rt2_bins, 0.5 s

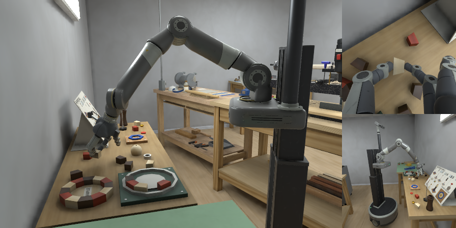R 735 216 957, 49 -14 -86, -21 -98 4, 27, tips 0 -27 176, 30 115 165, 0 23 178, -30 118 163. Base. Camera 156 1220 1366, 22 -95 -22, -97 -22 -2

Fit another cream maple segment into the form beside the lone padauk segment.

0 53 155 143 127 127 220 235 128 128 128 128 128 128 128 128 128 128 128 128 128 128 128
